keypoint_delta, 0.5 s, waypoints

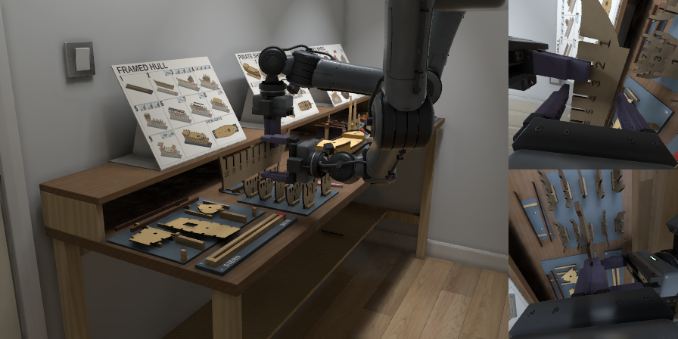R 46 295 1253, 0 100 0, 86 0 -51, 4. L 31 321 1213, -86 0 51, 0 100 2, 84. Base. Camera 1277, 0 28 96, 100 1 0

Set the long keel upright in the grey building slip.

R500500500503499499496499504 L500499501501501499500501499 B506593501
